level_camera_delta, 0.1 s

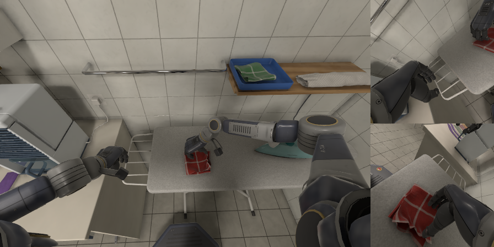R 47 675 350, 10 99 1, -98 11 -14, 56, tips 7 -14 121, 21 57 125, 4 57 125, -12 58 122, -27 60 109. L -243 545 243, 0 100 3, -7 3 -100, 24, tips 15 -27 124, 21 -67 125, 4 -67 126, -13 -67 121, -28 -69 109. Base. Camera 1586, 0 77 64, 100 0 0

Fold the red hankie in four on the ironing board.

R509494493501500493499t500502501i500500500m500500500r500500500l500500500 L500500500500500500501t500500500i500499500m500500500r500500500l500500500 B500500500
